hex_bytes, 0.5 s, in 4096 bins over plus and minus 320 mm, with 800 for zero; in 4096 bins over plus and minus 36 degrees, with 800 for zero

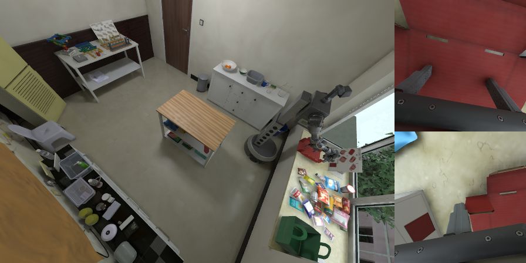R 1901 1480 626, 16 98 -12, -80 20 57, 0. L 1865 1544 841, 6 99 8, 81 0 -58, 110. Base. Camera 2180, 10 83 55, 99 -12 0

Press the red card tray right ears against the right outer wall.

7F091C7636BA805800FFF802802803800800800000800800800
